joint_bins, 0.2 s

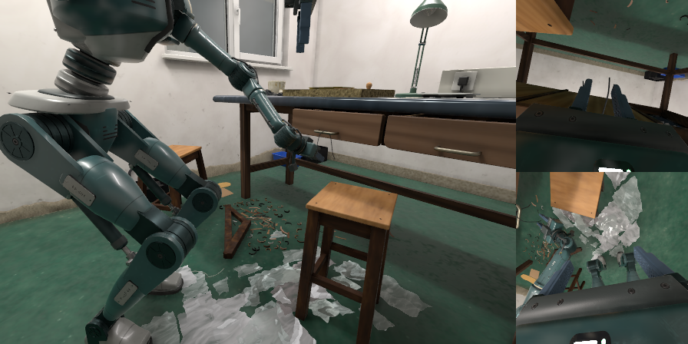R joints 94 10 -80 79 -88 101 -111, 480 6 885, 0 0 -100, 0 -100 0, 110. L joints 53 21 -104 56 5 -74 -54, 580 298 532, 62 62 -48, -71 71 1, 36. Torso joints 237. Camera 439 -648 768, -9 95 -31, 100 10 1

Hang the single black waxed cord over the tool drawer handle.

128 128 128 128 128 128 128 255 128 129 128 133 128 124 128 83 128
